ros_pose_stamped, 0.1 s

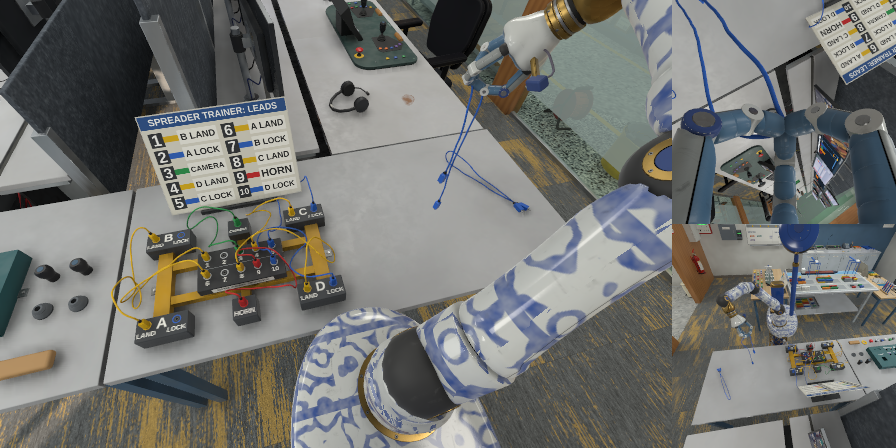R 502 -248 1261, 41 42 -81, 56 58 59, 0, tips 0 -7 132, 7 4 133, -5 3 131. Base. Camera 11 134 1584, 56 -13 -81, -23 -97 0
pose: {position: {x: 0.5018, y: -0.2481, z: 1.2615}, orientation: {x: 0.358, y: 0.881, z: 0.287, w: 0.115}}
gripper: {position: 0.0000}
thumb: {thumb_x: 0.0000, thumb_y: -0.0072, thumb_z: 0.1320}
index: {index_x: 0.0067, index_y: 0.0039, index_z: 0.1327}
middle: {middle_x: -0.0045, middle_y: 0.0034, middle_z: 0.1315}
base: {forward: 0.0000, left: 0.0000, turn_left: 0.000}

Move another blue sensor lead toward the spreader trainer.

pose: {position: {x: 0.4799, y: -0.2590, z: 1.2451}, orientation: {x: 0.367, y: 0.902, z: 0.210, w: 0.085}}
thumb: {thumb_x: 0.0000, thumb_y: 0.0014, thumb_z: 0.1252}
index: {index_x: -0.0062, index_y: -0.0037, index_z: 0.1219}
middle: {middle_x: 0.0057, middle_y: -0.0033, middle_z: 0.1219}
